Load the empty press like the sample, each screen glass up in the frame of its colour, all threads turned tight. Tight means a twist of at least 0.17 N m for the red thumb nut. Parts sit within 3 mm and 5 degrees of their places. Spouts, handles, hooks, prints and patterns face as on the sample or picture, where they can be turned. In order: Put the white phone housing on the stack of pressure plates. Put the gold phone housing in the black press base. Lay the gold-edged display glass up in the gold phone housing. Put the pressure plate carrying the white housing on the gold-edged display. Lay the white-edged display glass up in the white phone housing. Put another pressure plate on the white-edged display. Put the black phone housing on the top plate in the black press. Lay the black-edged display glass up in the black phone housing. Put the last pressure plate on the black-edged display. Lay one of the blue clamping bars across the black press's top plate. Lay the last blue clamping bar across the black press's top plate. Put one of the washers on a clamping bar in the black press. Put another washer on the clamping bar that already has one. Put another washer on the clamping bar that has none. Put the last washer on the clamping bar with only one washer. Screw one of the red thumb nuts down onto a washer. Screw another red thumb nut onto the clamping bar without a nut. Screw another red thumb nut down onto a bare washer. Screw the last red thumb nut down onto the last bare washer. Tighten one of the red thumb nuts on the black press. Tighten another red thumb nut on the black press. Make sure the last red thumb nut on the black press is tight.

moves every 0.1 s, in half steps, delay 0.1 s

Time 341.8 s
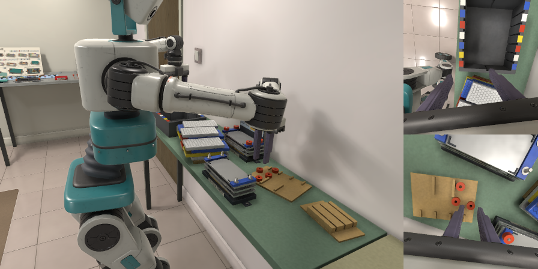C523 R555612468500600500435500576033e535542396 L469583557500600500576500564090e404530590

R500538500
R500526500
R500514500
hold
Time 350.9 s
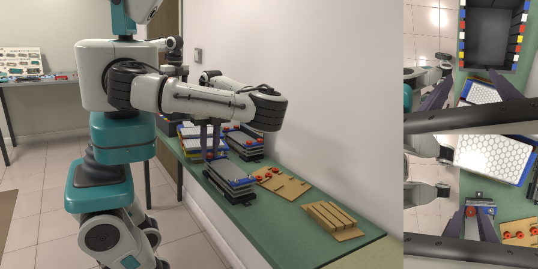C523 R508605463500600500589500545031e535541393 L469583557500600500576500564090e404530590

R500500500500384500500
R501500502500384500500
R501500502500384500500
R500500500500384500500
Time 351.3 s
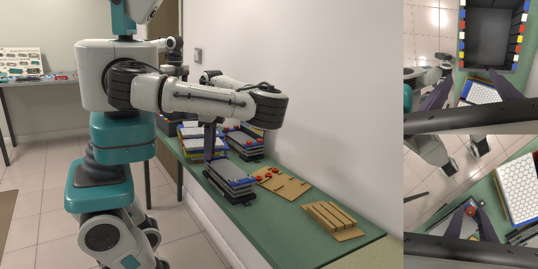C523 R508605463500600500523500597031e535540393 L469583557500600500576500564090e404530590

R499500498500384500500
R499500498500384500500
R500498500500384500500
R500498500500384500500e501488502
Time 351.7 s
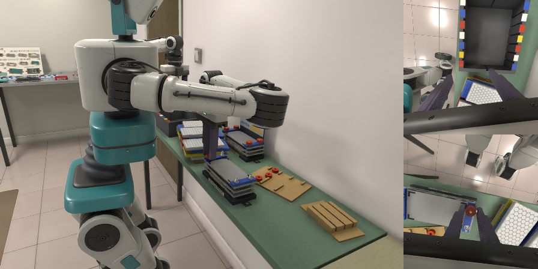C523 R508605463500600500440500580031e535539393 L469583557500600500576500564090e404530590

R500500500500384500500
R500500500500386500500
R500500500500400500500
R500500500500420500489
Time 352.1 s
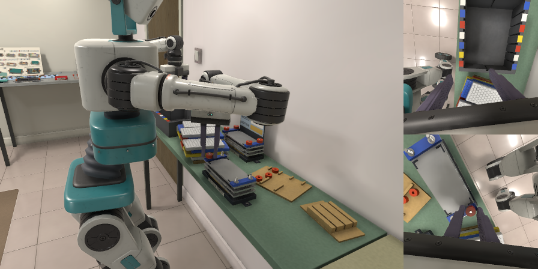C523 R508605463500600500400500508031e536537393 L469583557500600500576500564090e404530590

R500500500500450500500
R500500500500478500500
R500500500500494500500
R501500502500498500500
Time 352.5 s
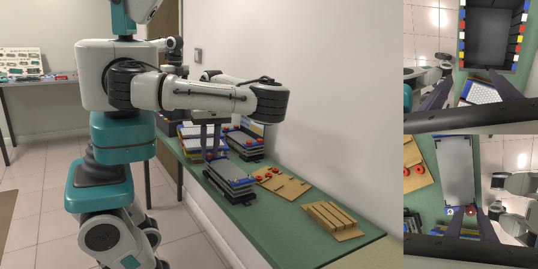C523 R508605463500600500403500476024e536537393 L469583557500600500576500564090e404530590

hold
hold
R500500500500500500494
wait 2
R500500500500532500500
R501500502500568500500
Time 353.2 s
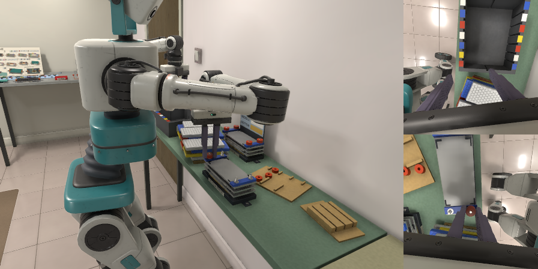C523 R508605463500600500403500476024e536537393 L469583557500600500576500564090e404530590

R501500502500594500500
R501500502500610500500e500502500
R500500500500616500500
R500500500500618500500
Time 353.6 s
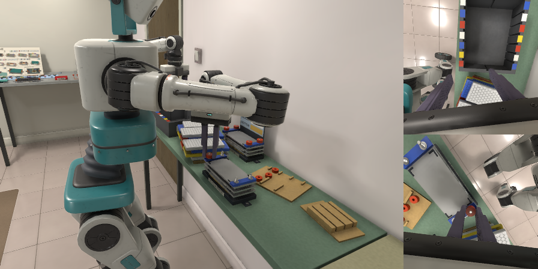C523 R508605463500600500408500540024e535538393 L469583557500600500576500564090e404530590

R501500502500618500500
R501500502500618500500
R501500502500618500500e499502504
R501500502500618500500
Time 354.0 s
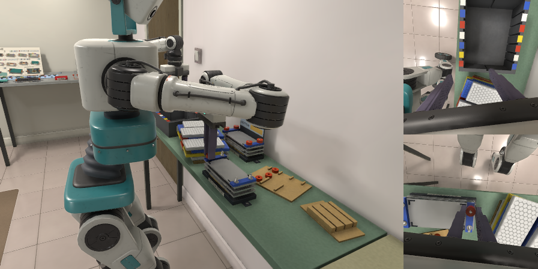C523 R508605463500600500472500596024e535539393 L469583557500600500576500564090e404530590

R501500502500618500500
R501500502500618500500
R501500502500618500500
R501500502500618500500
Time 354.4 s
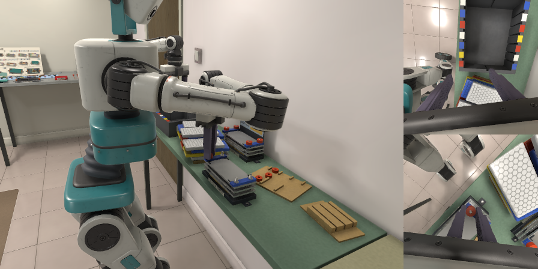C523 R508605463500600500557500582024e535541393 L469583557500600500576500564090e404530590

R501500502500618500500
R501500502500618500500e499504504
R501500502500618500500
R501500502500618500500
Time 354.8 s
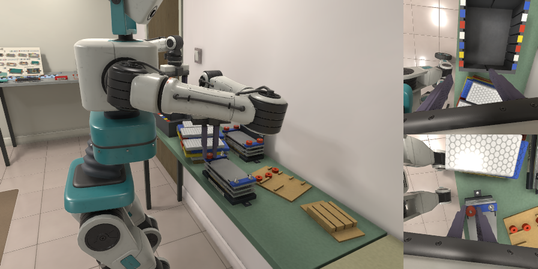C523 R508605463500600500600500508024e535542393 L469583557500600500576500564090e404530590

R501500502500618500500
R501500502500618500500
R501500502500618500500
R501500502500618500500
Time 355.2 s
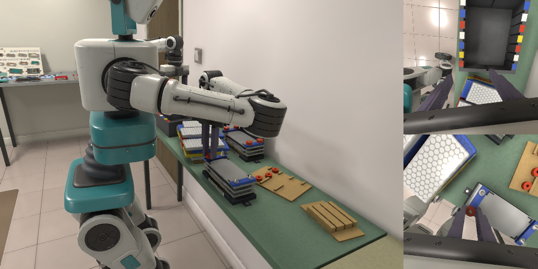C523 R508605463500600500569500428024e535545393 L469583557500600500576500564090e404530590

R501500502500618500500e500504500
R500500500500618500500
R500500500500618500500
R500500500500616500510
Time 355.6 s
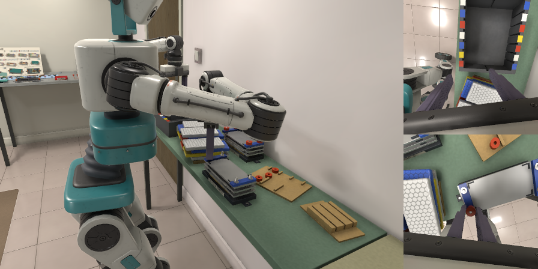C523 R508605463500600500488500401024e534547393 L469583557500600500576500564090e404530590

R500500500500602500507
R500500500500580500500
R500500500500542500500
R500500500500502500500
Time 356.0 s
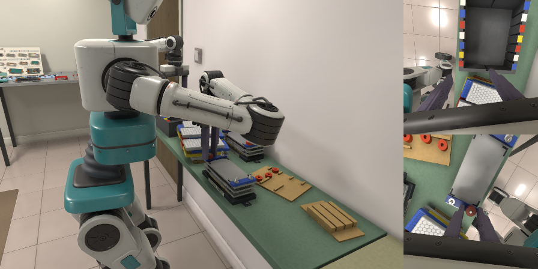C523 R508605463500600500424500435031e534549393 L469583557500600500576500564090e404530590

R500500500500462500500
R500500500500432500500
R500500500500408500500
R500500500500392500500
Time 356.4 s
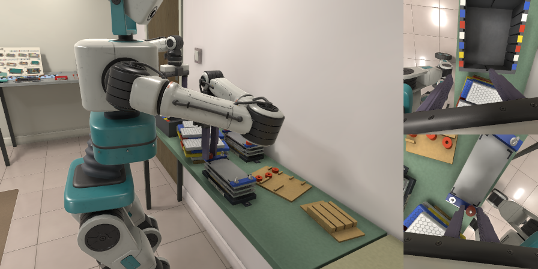C523 R508605463500600500440500420031e534549393 L469583557500600500576500564090e404530590

R500500500500386500500
R500500500500384500500
R500500500500384500500
R500500500500384500500
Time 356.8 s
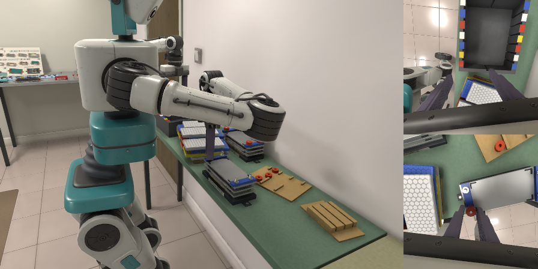C523 R508605463500600500518500402031e534546393 L469583557500600500576500564090e404530590

R500500500500384500500e503482497
R500500500500384500500
R500500500500384500500
R500500500501384502500
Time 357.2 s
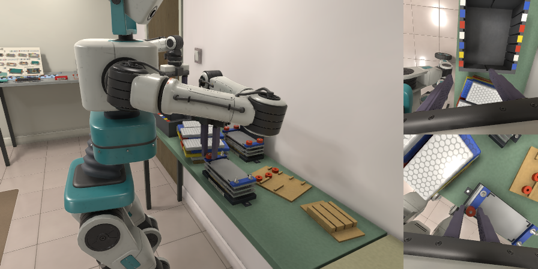C523 R508605463501600500587499451031e535543393 L469583557500600500576500564090e404530590

R500500500501384502500
R500500500500384500500
R500500500500384500500
R500500500500384500500
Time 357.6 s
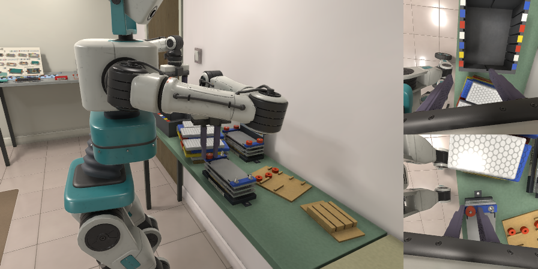C523 R508605463500600500594500535031e535542393 L469583557500600500576500564090e404530590

R500500500500384500500
R500500500500384500500
R501500502500384500500
R500500500500384500500
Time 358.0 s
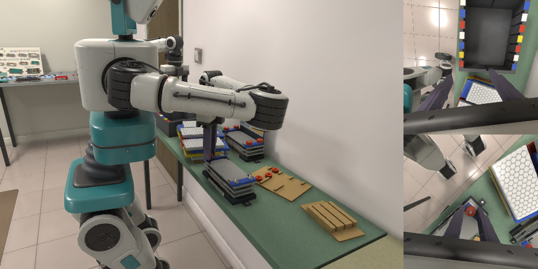C523 R508605463500600500534500594031e535540393 L469583557500600500576500564090e404530590

R500500500500384500500
R500500500500384500500
R500500500500384500500
R500500500500384500500e501488502
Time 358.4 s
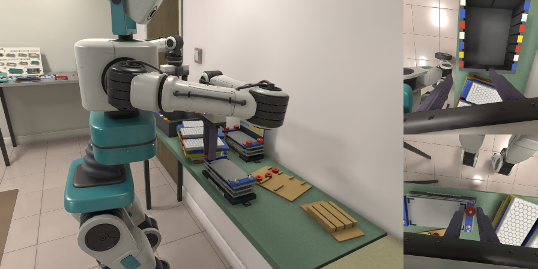C523 R508605463500600500450500586031e535539393 L469583557500600500576500564090e404530590

R500500500500384500500
R500500500500386500500
R500500500500400500500
R500498500500420500489
